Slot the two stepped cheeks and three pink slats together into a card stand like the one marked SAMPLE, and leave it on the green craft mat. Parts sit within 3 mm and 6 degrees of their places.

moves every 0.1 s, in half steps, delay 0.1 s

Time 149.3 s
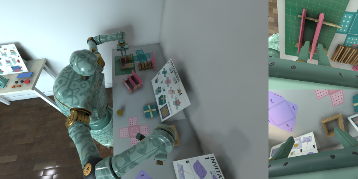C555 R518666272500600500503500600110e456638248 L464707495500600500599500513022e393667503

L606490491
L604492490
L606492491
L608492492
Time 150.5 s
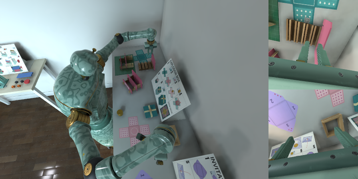C555 R519666272500600500503500600110e456638248 L529703488499600499599501512022e457659493

L532496500
hold
L501498503501502498500
hold
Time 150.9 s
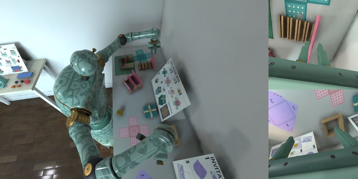C555 R518666272500600500503500600110e456638248 L533703488500600499599500512022e461659490

hold
L497502501
L497514501
L499530502
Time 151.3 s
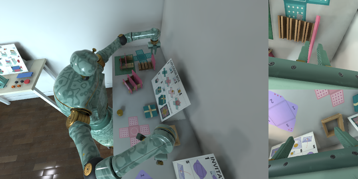C555 R518666272500600500503500600110e456638248 L533704488500600499599500512022e461659490

L500552500
L500566500
L500560500
L499542502
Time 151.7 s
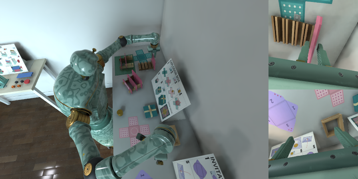C555 R519666272500600500503500600110e456638248 L533716488500600499599500512022e461664491

L497522501
hold
hold
L500498500500500500478
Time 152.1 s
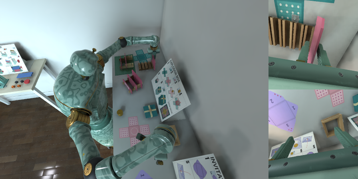C555 R518666272500600500503500600110e456638248 L533719488500600499599500512022e460666491

hold
hold
hold
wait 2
L498482499
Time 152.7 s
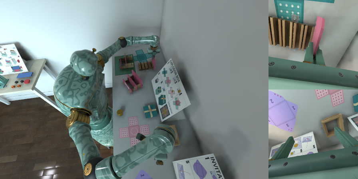C555 R518666272500600500503500600110e456638248 L533719488500600499599500512003e460666491

L498464499
L496434499
L489416501
L457424509
